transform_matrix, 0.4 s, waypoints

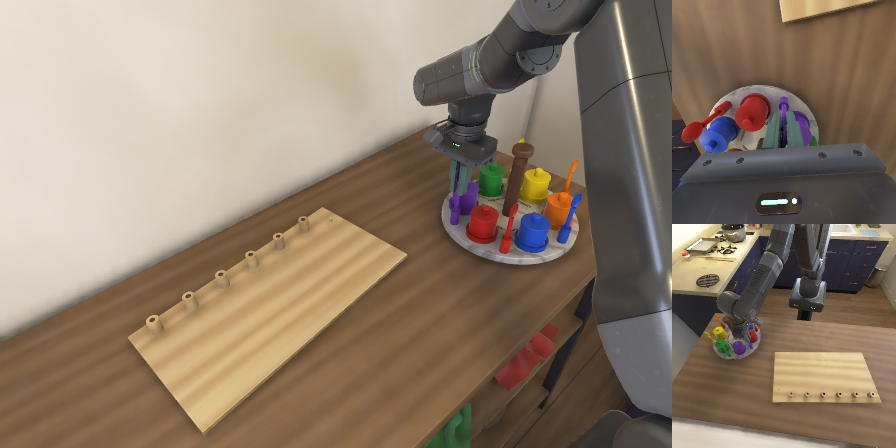R 599 -243 114, -1 0 -100, 99 15 -1, 7. Base. Camera 99 313 631, 68 -36 -64, -52 -85 -7
matrix: -0.147 0.989 -0.005 0.599 0.989 0.147 -0.002 -0.243 -0.001 -0.006 -1.000 0.114; gripper: 0.007
base: 0.000 0.000 0.000

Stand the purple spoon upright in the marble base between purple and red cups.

matrix: -0.156 0.988 0.000 0.599 0.988 0.156 0.004 -0.243 0.004 0.001 -1.000 0.104; gripper: 0.000
